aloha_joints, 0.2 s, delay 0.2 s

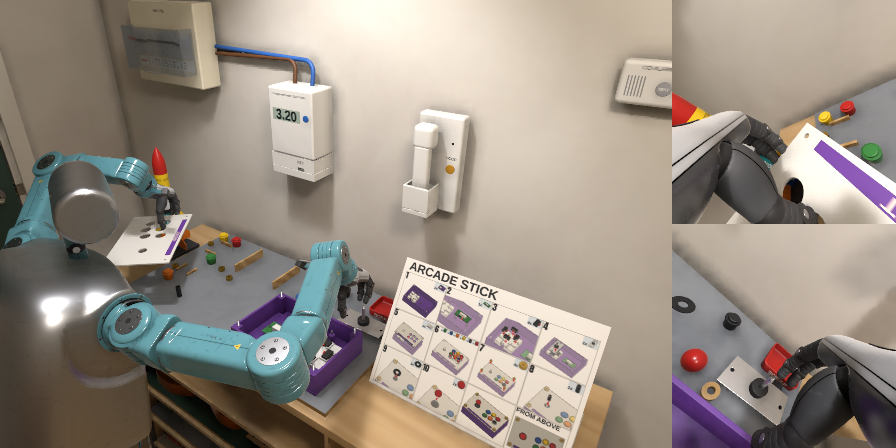R joints 132 81 -102 105 81 -68 28, 555 -434 115, 0 0 -100, 100 -3 0, 63, tips 15 8 124, 24 86 125, 6 86 125. L joints 137 46 -93 125 80 -104 101, 502 210 184, 3 2 -100, -88 -47 -4, 65, tips 15 -7 124, 21 -88 125, 4 -86 126. Torso joints 151. Base. Camera -236 -981 842, 71 53 -46, 60 -80 -1
[2.394, 0.806, -1.618, 2.179, 1.400, -1.809, 1.761, 0.68, 0.015, -0.007, 0.124, 0.021, -0.088, 0.125, 0.004, -0.086, 0.126, 2.299, 1.414, -1.785, 1.840, 1.406, -1.190, 0.492, 0.66, 0.015, 0.008, 0.124, 0.024, 0.086, 0.125, 0.006, 0.086, 0.125, 0.151, 0.000, 0.000, 0.000]

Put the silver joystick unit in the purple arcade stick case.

[2.388, 0.806, -1.620, 2.173, 1.402, -1.805, 1.758, 0.52, 0.018, -0.037, 0.120, 0.020, -0.068, 0.123, 0.004, -0.076, 0.124, 2.286, 1.304, -1.842, 1.710, 1.418, -1.114, 0.482, 0.52, 0.015, 0.014, 0.124, 0.024, 0.077, 0.125, 0.006, 0.077, 0.125, 0.153, 0.000, 0.000, 0.000]
